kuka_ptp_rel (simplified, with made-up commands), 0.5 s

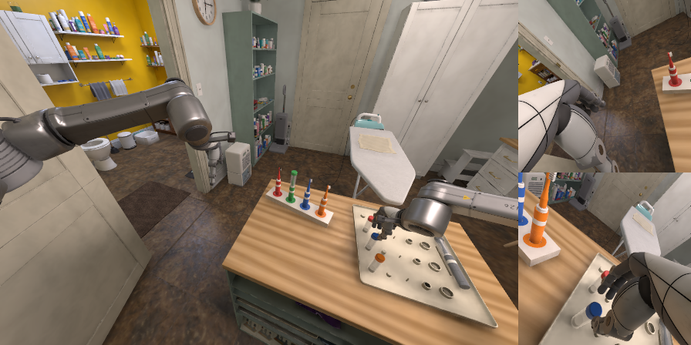R joints 25 95 -41 115 -131 54 -107, 508 -486 118, 2 -1 -100, 91 -42 2, 36, tips 14 24 134, 26 77 135, 7 77 135, -11 44 71. L joints 89 53 -65 100 -113 84 -114, 638 92 337, 0 0 -100, -100 0 0, 104, tips 9 10 133, 25 -112 135, 6 -113 135, -11 -113 131. Torso joints 788. Base. Camera 144 -9 664, 82 -7 -57, -8 -100 0

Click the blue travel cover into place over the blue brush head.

R: PTP_REL {A1 -2.35, A2 -4.87, A3 -1.61, A4 -2.37, A5 -6.49, A6 -1.09, A7 2.09}
L: PTP_REL {A1 0.00, A2 0.04, A3 0.01, A4 0.06, A5 0.01, A6 0.01, A7 0.02}
